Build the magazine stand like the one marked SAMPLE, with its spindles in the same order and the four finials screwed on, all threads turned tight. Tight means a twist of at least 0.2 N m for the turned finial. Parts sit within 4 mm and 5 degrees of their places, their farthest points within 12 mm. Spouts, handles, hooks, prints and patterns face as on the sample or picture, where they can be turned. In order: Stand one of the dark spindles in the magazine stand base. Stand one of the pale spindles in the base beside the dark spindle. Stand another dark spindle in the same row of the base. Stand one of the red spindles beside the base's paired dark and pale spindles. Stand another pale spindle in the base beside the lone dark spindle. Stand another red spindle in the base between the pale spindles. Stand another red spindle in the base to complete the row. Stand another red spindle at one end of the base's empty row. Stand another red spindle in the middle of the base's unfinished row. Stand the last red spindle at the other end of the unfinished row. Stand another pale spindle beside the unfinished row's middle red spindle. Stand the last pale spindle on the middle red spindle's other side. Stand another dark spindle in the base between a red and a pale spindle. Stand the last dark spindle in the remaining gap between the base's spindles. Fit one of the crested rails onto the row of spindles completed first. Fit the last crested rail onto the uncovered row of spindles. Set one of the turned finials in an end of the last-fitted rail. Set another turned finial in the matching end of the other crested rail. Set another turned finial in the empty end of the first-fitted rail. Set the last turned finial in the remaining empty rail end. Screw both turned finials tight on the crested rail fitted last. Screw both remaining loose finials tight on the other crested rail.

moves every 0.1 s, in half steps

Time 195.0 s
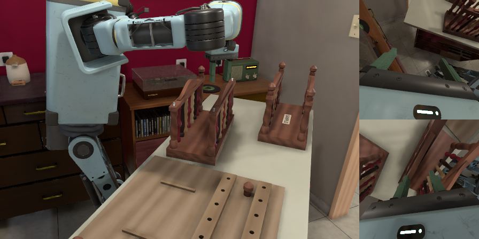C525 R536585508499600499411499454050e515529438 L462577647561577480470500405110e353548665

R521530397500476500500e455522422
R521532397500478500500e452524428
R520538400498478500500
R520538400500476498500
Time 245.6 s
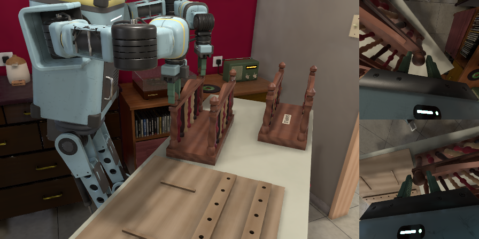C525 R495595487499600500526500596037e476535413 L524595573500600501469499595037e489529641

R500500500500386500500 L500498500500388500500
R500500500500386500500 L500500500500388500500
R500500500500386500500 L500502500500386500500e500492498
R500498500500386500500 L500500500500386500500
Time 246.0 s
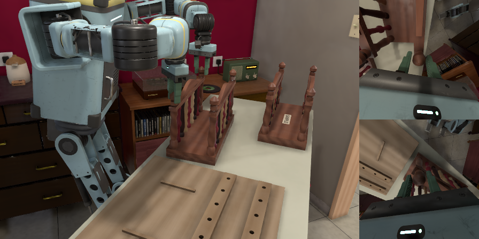C525 R495595487500600500455500589037e476535413 L524595573500600501413500550037e489527640

R500498500500386500500e500496498 L500498500498386500500e500488498
R500500500500386500500 L500500500498386500500
R500500500500386500500 L500500500500386500500
R500500500500386500500e498500498 L500498500500386500500e499490496
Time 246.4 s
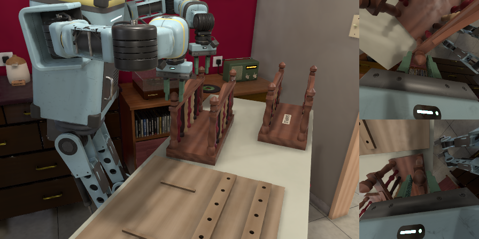C525 R495595487500600500401500516037e476535413 L524595573500600501409501459037e489525640

R500500500500388500500 L500498500500388500500
R500498500500388500500 L500498500500388500500e499488496
R500502500500386502500 L500502500498386500500
R500500500500386500500e500498498 L500500500498386500500e500490498
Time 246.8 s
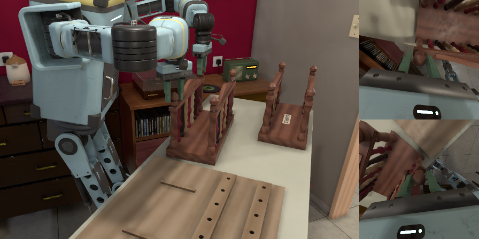C525 R495595487500600500416500446037e476536413 L525595573500600501459501409037e489523639

R500498500500386500500 L500500500500386500500
R500498500500386500500 L500498500500386500500
R500500500500386500500 L500500500500386500500e499488496
R500500500500386500500 L500500500498386500500
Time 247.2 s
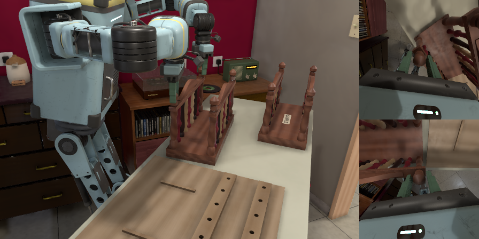C525 R495594487500600500495500400037e476536413 L525595573500600501550501413037e489521639

R500500500500388500500e500496500 L500498500500388500500e499484496
R500500500500388500500 L498500500500386500500
R500498500500386500500 L500500498500386500500
R500498500500386500500 L500500500500386500500e497486495
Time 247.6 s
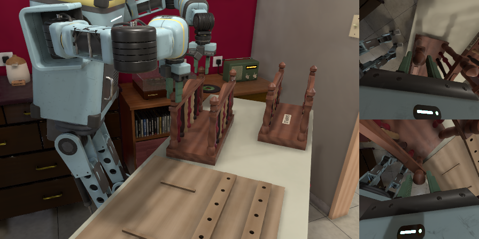C525 R495594487500600501563500422037e476536413 L524594573500600501595500469037e489519638

R500500500500394500463 L500500500500394500463
R500500500500434500500 L500498500500434500500
R500502500498474500500 L500502500500476500500
L500502502500496500500
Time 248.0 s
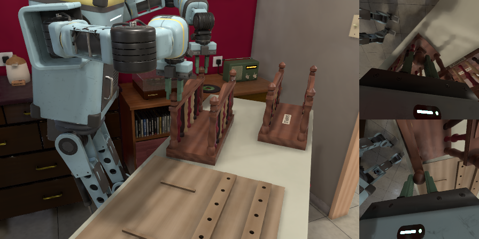C525 R495594487500600500593500463028e476536413 L524594573500600501598499520028e488517637

hold
R500502498500502500500
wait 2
R500504500500548500500 L500502502500548500500e500502502
R500504500500594500500e502496500 L500502502500594500500
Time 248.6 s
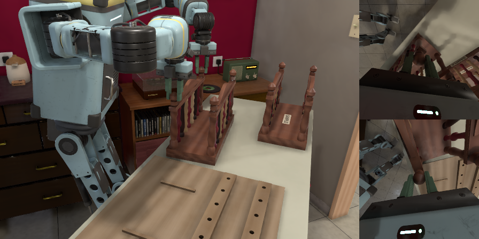C525 R495594487500600501588500452028e476536413 L524594573500600501600500507028e488517637

R500504500500614500500 L500504502500612500500
R500504500500616500500 L500504500500614500500
R500504500500616500500e498498500 L500504500500616500500e501512504
R500504500500616500500 L500504502500616500500
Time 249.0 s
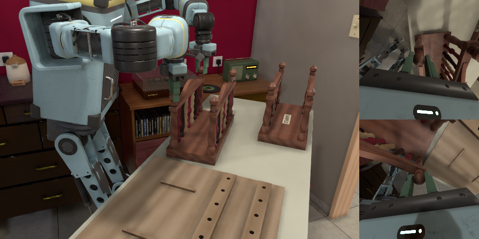C525 R495594487500600500524500403028e476535413 L525594572500600501573500432028e489520638

R500504500500616500500 L500504502500616500500
R500504500500616500500e500500500 L500504502500616500500e503512504
R500504500500616500500 L500504502502616500500
R500506500500616500500 L500504502502614500500
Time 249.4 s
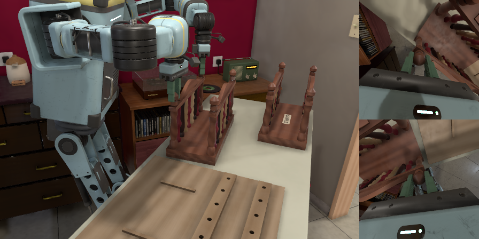C525 R495594487500600500444500417028e476535413 L525594572500600501498501400028e489522639

R500506500500616500500e500498500 L500504502500614500500e501510504
R500506500500616500500 L500504502502614500500
R500506500500616500500 L501504504502616500500
R500506500500614500500 L501504504500616500500e499510504
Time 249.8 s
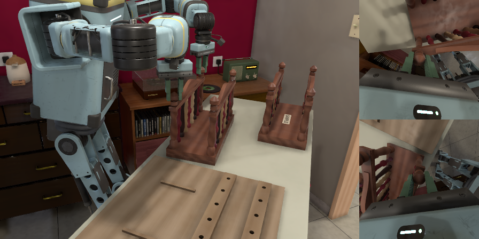C525 R495594487500600500401500487028e476535413 L524594572500600500424500435028e489524639

R500506500500614500500 L501506504502616500500
R500506502500616500500e500496500 L501506504502614500500
R500506502500616500500 L501506504502614500500
R502506502500616500500 L501506504502616498500e501506504
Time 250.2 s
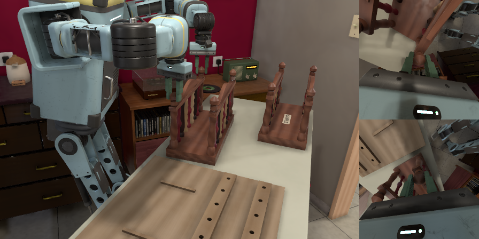C525 R495594487500600500423500564028e476534413 L524594572500600501401500512028e489526640

R502508500500616500500 L501506504500616498500
R502508500500616500500e500498500 L501506504502614500500
R502508500500616500500e498496500 L503506504502614500500
R502508500500616500500 L503506504500614500500
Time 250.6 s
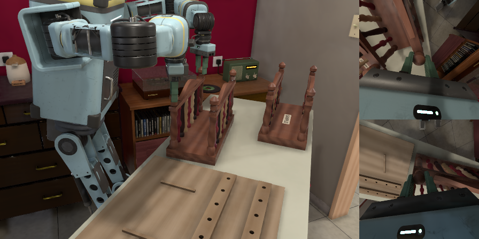C525 R494594487500600500497500600028e476534413 L524594572500600501443499582028e490527640

R502508500500616500500 L503506504502616500500e498506502
R502508500500616500500 L503506504502616498500
R502508500500616500500 L503506504500614500500
R502508500500616500500e502498500 L503508504502614500500e500506502
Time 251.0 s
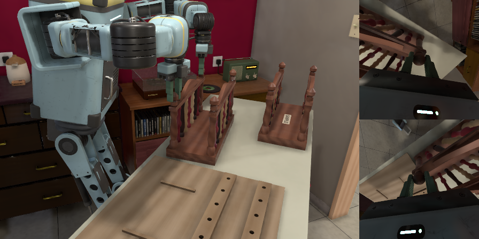C525 R495594487500600500572500569028e476534413 L524594572500600501523499597028e489529640

R502508500500616500500e502496500 L503508504502616500500e500502502
R502508500500608500510 L502508502500608500510e500506502
R502508500500570500509 L502508502500570500509
R502504500
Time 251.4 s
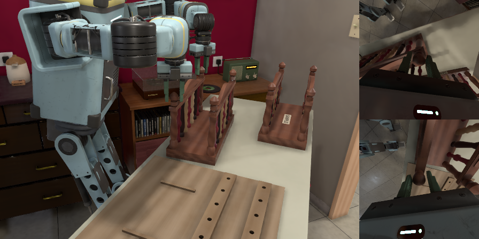C525 R495595487500600500600500506037e476534413 L524595573500600501581500559037e490530641

R500500500500504500500
hold
hold
hold
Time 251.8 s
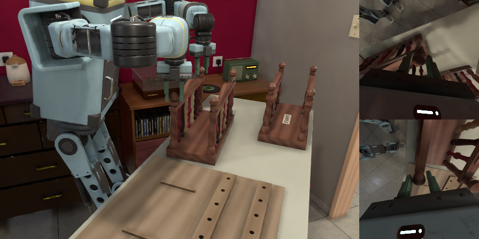C525 R495595487500600500600500504037e476534413 L524595573500600501582500558037e489530641

hold
hold
R500500500500454500500 L500500500500454500500
R500500500500408500500 L500500500500408500500
R500500500500388500500 L500500500500388500500e500492498
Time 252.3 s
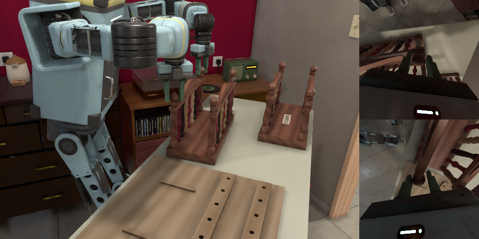C525 R495595487500600500597500526037e476534413 L525595573500600501567499575037e489530641

R500500500500388500500 L500500500500386500500
R500500500500386500500e500496500 L500500500500386500500
R500502500500386500500 L500502500500386500500e500492498
R500500500500386500500 L500500500500386500500
